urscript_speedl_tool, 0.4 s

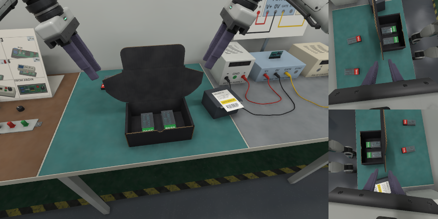R 145 258 472, -33 94 1, 8 2 100, 38. L -222 273 433, 30 95 4, 14 0 -99, 38. Base. Head -8 46. Camera 505, 0 72 70, 100 0 0

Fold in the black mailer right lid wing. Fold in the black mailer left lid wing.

speedl(in_tool([-0.033, 0.038, 0.026, 0.13, -0.04, -0.48]), a=5) # right
rq_move(180) # right
speedl(in_tool([0.000, 0.000, 0.000, 0.00, 0.00, 0.00]), a=5) # left
rq_move(180) # left
set_base([0.000, 0.000, 0.000])
set_head([0.00, 0.00])
